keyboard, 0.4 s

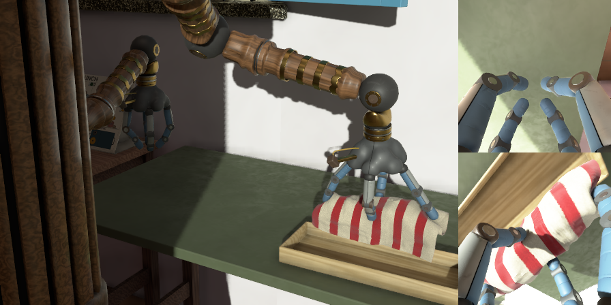R 338 540 1259, 8 99 14, 45 -16 88, 47, tips 0 -32 180, 117 0 176, 2 35 181, -129 0 171. L -245 515 1695, 0 100 0, -98 0 -21, 35, tips 0 27 179, 27 0 179, 0 -27 179, -28 0 179. Base. Camera 675, 0 31 95, 100 1 0

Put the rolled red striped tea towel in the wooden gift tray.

R> a6 f40 s2 i2 l1 x15 L> x1
